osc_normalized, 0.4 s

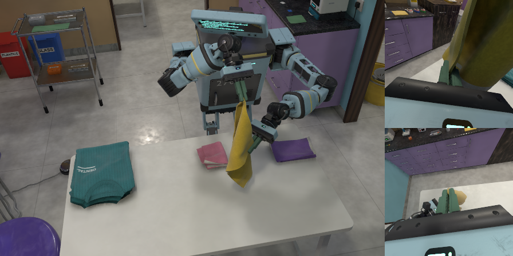R 594 -100 1362, 73 8 -67, 12 -99 0, 4. L 629 -76 1130, 57 -73 -38, -79 -61 0, 3. Base. Camera 1656 -416 2172, -75 9 -65, 15 99 -5

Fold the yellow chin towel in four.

[0.000, 0.000, 0.000, 0.000, 0.000, 0.000, 1.00, 0.000, 0.000, 0.000, 0.000, 0.000, 0.000, 0.95, 0.000, 0.000, 0.000]
